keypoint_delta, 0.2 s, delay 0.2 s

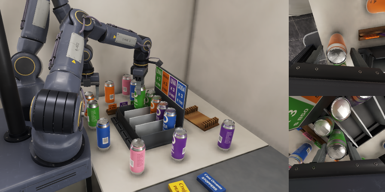R -2 483 1030, 0 100 1, -21 1 -98, 52. L -253 535 1030, 0 100 0, 98 0 19, 73. Base. Camera 1467, 2 45 89, 100 -4 0

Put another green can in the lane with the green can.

R502537501498499495500499506 L499500499
